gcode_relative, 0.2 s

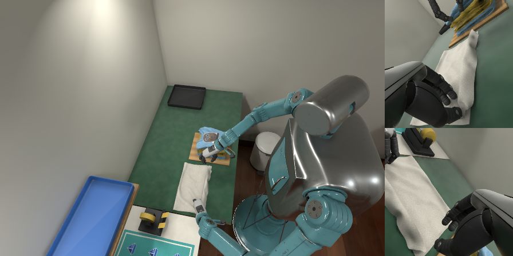R 449 -111 103, 3 1 -100, 95 32 3, 26, tips 15 26 124, 21 67 125, 4 67 125. L 466 138 20, 12 -19 -97, -52 82 -23, 15, tips 16 -32 124, 21 -63 126, 4 -62 125. Base. Camera 373 497 1195, 16 -60 -78, -98 -19 -5

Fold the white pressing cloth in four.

T1 G91 G1 X0.0 Y0.0 Z0.0 A0.0 B0.0 C0.0 S26.0
T2 G91 G1 X-2.4 Y1.9 Z0.0 A0.0 B0.0 C0.0 S18.1
